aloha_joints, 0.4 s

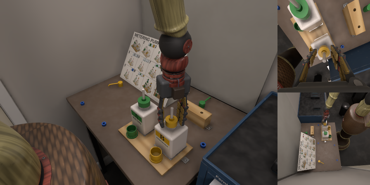R joints -14 16 45 99 1 19 119, 479 114 158, 0 0 -100, 96 -26 0, 55. Torso joints 417. Base. Camera 193 -232 610, 36 72 -59, 87 -49 -8
[-0.246, 0.288, 0.784, 1.727, 0.012, 0.339, 2.073, 0.41, 0.417, 0.000, 0.000, 0.000]

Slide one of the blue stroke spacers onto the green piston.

[-0.254, 0.253, 0.758, 1.741, 0.007, 0.387, 2.060, 0.29, 0.417, 0.000, 0.000, 0.000]
